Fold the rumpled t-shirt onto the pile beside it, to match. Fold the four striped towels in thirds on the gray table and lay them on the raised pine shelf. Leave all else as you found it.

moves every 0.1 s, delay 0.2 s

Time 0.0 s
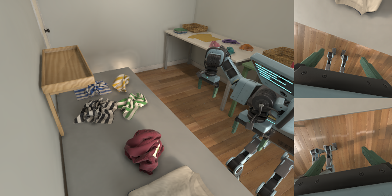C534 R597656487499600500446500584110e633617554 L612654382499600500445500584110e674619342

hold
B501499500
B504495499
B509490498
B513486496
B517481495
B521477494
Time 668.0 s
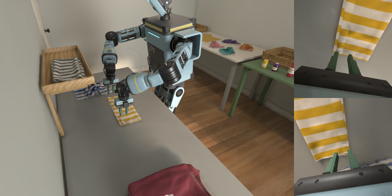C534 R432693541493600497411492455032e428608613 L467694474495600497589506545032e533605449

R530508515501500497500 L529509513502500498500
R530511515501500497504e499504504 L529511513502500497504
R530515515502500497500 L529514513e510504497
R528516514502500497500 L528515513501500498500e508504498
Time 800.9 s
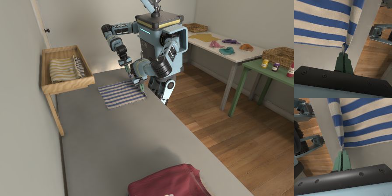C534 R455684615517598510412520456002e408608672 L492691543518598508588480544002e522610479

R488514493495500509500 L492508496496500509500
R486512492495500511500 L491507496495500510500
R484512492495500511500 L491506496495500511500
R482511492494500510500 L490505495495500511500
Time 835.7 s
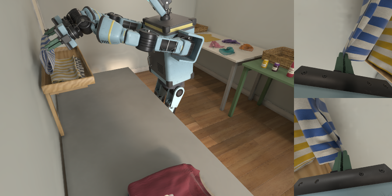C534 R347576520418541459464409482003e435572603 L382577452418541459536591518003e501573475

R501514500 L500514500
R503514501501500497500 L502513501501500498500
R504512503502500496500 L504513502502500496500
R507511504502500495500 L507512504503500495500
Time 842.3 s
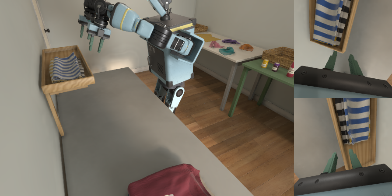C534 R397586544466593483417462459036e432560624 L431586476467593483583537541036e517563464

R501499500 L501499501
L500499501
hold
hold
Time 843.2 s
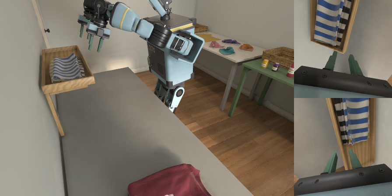C534 R393587542464592482418460459026e433562619 L427587475464592482582540541023e514565467

R469513483497499506500 L466513488497500506500e484507512
R473513485497500506494 L471513490497500506494
R477514487497500506500 L476514491497500506500
R480518489497500505500 L480517492498500506500
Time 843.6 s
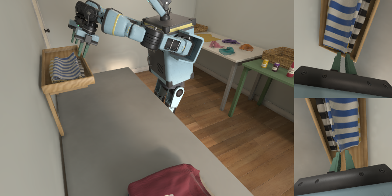C534 R378592534458588479421453460007e433567610 L411592469458588479579547539008e506568472

R484519491498500504500e499510496 L483520492498500505500
R487522493498500504494e498509497 L486522493498500504494
R490524494498500503500e496511500 L489524495498500503500
R491525496498500503500e495513501 L491524496499500503500
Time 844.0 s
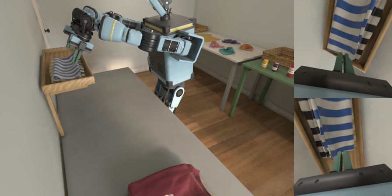C534 R370600529452584476425446462000e433572608 L403600466452584476575554538000e504574472

R493523496499499503500 L493524497499500503500
R496515497499499503500 L496515498
R502512501499500501500 L503512501
R508508505500500499500 L508508504500500499500
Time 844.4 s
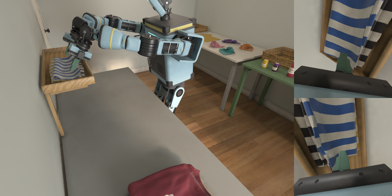C534 R366610527448581474427442463000e431576608 L399610464448581474573558536000e503579471

R512503507501500498500 L512504506501500498500
R515503507501500497500 L515503507501500498500
R515503507501500497500 L515503506501500498500
R514503507502500497500 L513503506502500497500
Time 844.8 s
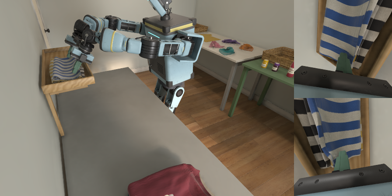C534 R370613529449582474427443463000e429577613 L403613466449582475574557537000e507579467

R512502507502500497500 L512502506502500497500e505495496
R511502505501500497500 L512502506501500497500
R509502504501500497500 L510502504501500497500
R507501503501500497500 L507501503502500497500
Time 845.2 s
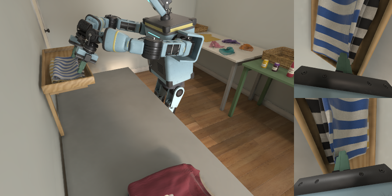C534 R376614532453585476424447462000e428576617 L409614468452585476575553538000e509578465

R504501502 L503500502501500498500
L501500501
R500500501
L501500500
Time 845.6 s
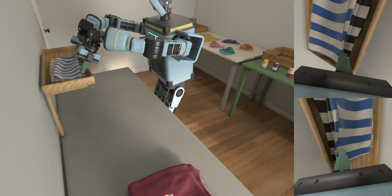C534 R378615533455586477423450461000e428576618 L411614470455586478577550539000e510578465

R501500500 L501500500
R502499500501500500500 L501499501
R503493501502500498500 L502493502501500498500
R504485502502500497500 L505485502502500496500
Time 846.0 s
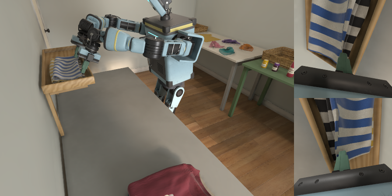C534 R379615533456587477423450461000e428576618 L412615470455586478577550539000e510578464

R506476504502500496500e505485497 L507476503502500496500
R508472504502500496500e506483496 L508472504502500496500
R506480503 L506480503
R502492501 L502492501
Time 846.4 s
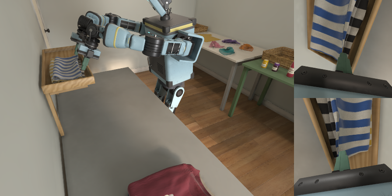C534 R381607535460589480420455460000e430571616 L414607471459589480580546540000e509573466

R499501500
hold
hold
hold
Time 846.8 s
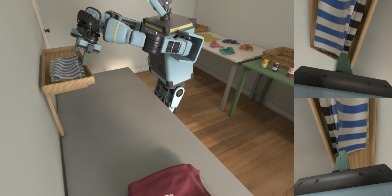C534 R382604535461590480420456459000e430570616 L415604471461590481580544540000e509572467

R510490506500501499510 L511490504500500499510
R519481511501501498520 L520481507501500498520
R523475514501500498500 L526475508501500498500
R523476514501500498511 L526477509501500497512
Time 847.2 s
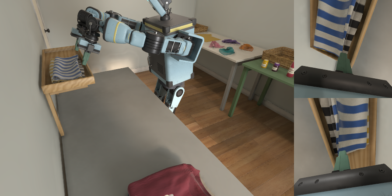C534 R384601536462590481419457460012e430567619 L417601473461590481581543540011e512570465

R522477514501501497500 L525477509e514485496
R521477514501501497510 L524477508501500497510
R522477514501500498500 L524477508
R521479513501500498500e505485510 L523479508501500498500
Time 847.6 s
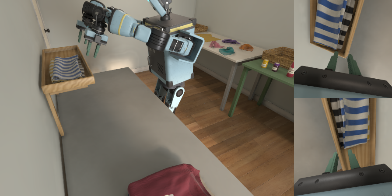C534 R394591542464592482418460460037e432562624 L428591477464591482582541541037e518564464

R514486507 L515486505
R505495503501500499500 L505495502500500499500
L499501500
hold
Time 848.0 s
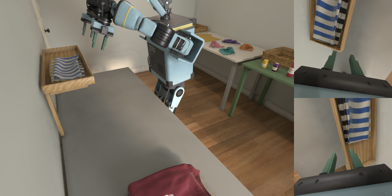C534 R402583547466592483417462459040e433558627 L436583479466592483583538541040e521562463

hold
hold
hold
hold
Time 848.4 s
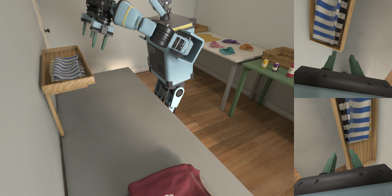C534 R401583547467593483417463459040e433558627 L436583479466593483583538541040e520562463

hold
hold
hold
hold
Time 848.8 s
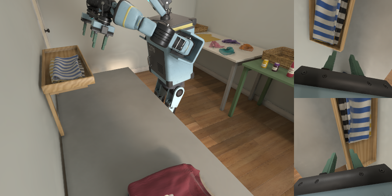C534 R401583547467593483417463459040e433558627 L436583479466593483583538541040e520562463

hold
hold
hold
hold
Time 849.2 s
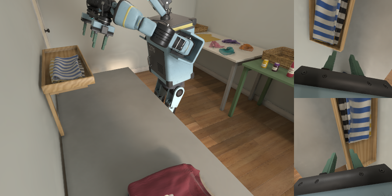C534 R401583547467593483417463459040e433558627 L436583479466593483583538541040e520562463

hold
hold
hold
hold
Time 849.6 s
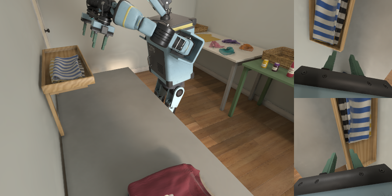C534 R401583547467593483417463459040e433558627 L436583479466593483583538541040e520562463

done
